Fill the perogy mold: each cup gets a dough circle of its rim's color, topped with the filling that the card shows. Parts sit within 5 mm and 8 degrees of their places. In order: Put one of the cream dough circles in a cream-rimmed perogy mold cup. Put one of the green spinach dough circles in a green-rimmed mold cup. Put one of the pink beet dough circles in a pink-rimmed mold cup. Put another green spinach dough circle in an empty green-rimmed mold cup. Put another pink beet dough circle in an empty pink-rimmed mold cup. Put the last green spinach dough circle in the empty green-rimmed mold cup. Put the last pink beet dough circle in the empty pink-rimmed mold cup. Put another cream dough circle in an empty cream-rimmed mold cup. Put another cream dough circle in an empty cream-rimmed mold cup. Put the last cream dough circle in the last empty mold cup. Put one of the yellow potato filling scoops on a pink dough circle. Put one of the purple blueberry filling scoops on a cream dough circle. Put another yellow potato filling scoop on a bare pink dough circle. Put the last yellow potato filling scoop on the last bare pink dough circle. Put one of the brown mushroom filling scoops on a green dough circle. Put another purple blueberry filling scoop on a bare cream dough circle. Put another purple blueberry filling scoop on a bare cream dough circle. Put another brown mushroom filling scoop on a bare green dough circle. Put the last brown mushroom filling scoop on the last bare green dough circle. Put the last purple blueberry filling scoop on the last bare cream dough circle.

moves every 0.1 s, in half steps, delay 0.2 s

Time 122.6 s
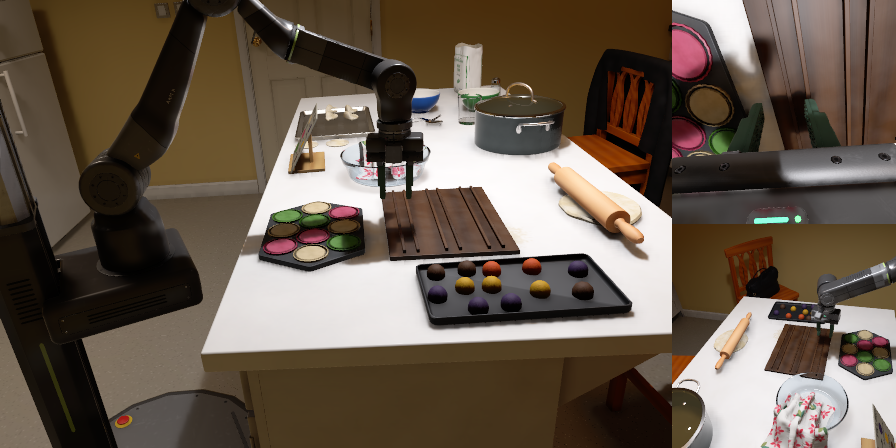C524 R525604511500600500599500484042e447498520

hold
B499499500
B497493500
B492482500
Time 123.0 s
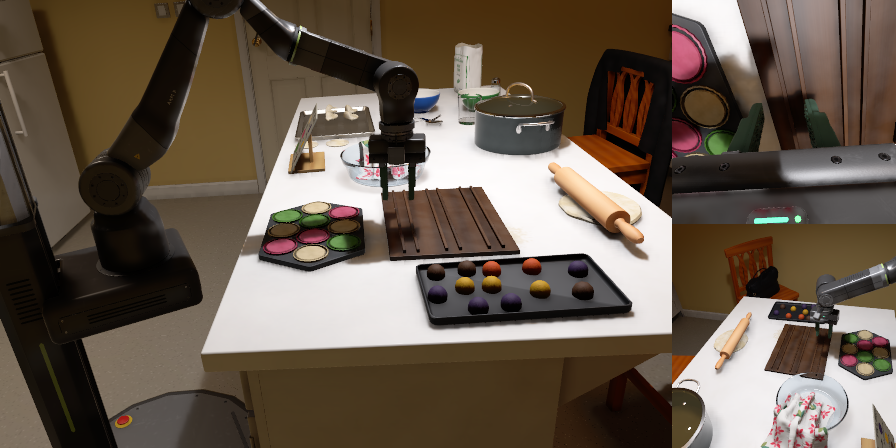C524 R526604511500600500599500484042e446498519

B486469499
B480458499
B476450499
B475446499
